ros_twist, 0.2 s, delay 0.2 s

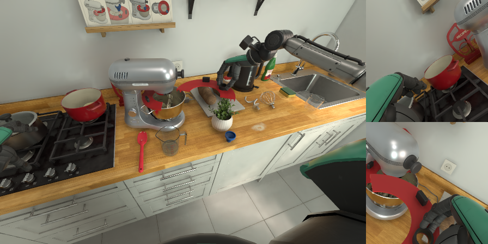R 516 -367 1220, 2 26 -97, 99 9 4, 26, tips 14 26 124, 23 66 125, 6 66 125, -10 43 56, -22 42 51. L 479 307 1164, 42 -5 -90, -90 8 -43, 96, tips 15 12 123, 21 -106 124, 4 -106 125, -13 -107 122, -28 -104 102. Base. Head -21 43. Camera 78 -27 1513, 68 -26 -69, -35 -94 0

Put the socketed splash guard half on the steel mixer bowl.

right_twist: {linear: {x: 0.000, y: 0.000, z: 0.000}, angular: {x: 0.00, y: 0.00, z: 0.00}}
right_gripper: {position: 0.010}
right_thumb: {thumb_x: 0.000, thumb_y: 0.000, thumb_z: 0.000}
right_index: {index_x: 0.000, index_y: 0.000, index_z: 0.000}
right_middle: {middle_x: 0.000, middle_y: 0.000, middle_z: 0.000}
right_ring: {ring_x: 0.000, ring_y: 0.000, ring_z: 0.000}
right_little: {little_x: 0.000, little_y: 0.000, little_z: 0.000}
left_twist: {linear: {x: 0.000, y: 0.000, z: 0.000}, angular: {x: 0.00, y: 0.00, z: 0.00}}
left_gripper: {position: 0.096}
left_thumb: {thumb_x: 0.000, thumb_y: 0.000, thumb_z: 0.000}
left_index: {index_x: 0.000, index_y: 0.000, index_z: 0.000}
left_middle: {middle_x: 0.000, middle_y: 0.000, middle_z: 0.000}
left_ring: {ring_x: 0.000, ring_y: 0.000, ring_z: 0.000}
left_little: {little_x: 0.000, little_y: 0.000, little_z: 0.000}
cmd_vel: {linear: {x: 0.000, y: 0.047}, angular: {z: 0.00}}
head: {pan: 0.00, tilt: 0.00}
